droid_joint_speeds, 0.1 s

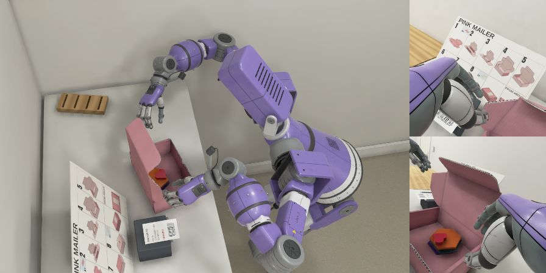R joints 130 75 -82 108 127 -48 -13, 512 -183 163, 1 49 -87, 71 61 36, 44, tips 15 17 124, 21 77 125, 4 76 125, -13 77 122. L joints 144 68 -80 142 61 -83 138, 496 161 221, 53 -56 -63, -71 -70 3, 25, tips 15 -27 124, 21 -66 126, 4 -67 125, -12 -66 121. Torso joints 288. Base. Camera 566 1080 1559, -12 -64 -76, -98 18 1

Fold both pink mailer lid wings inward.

[-0.07, -0.22, 0.09, -0.25, 0.16, -0.43, -0.67, 0.54, 0.000, 0.000, 0.000, 0.000, 0.000, 0.000, 0.000, 0.000, 0.000, 0.000, 0.000, 0.000, 0.00, 0.00, 0.00, 0.00, 0.00, 0.00, 0.00, 0.75, 0.000, 0.000, 0.000, 0.000, 0.000, 0.000, 0.000, 0.000, 0.000, 0.000, 0.000, 0.000, 0.000, 0.000, 0.000, 0.00]
